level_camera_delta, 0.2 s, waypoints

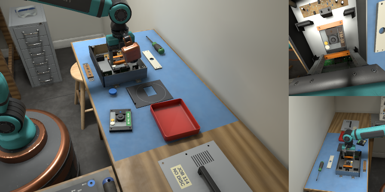R -87 575 871, 0 100 0, 92 0 38, 77. Camera 633, 2 67 74, 100 -3 0

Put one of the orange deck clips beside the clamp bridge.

R540474500500500500490
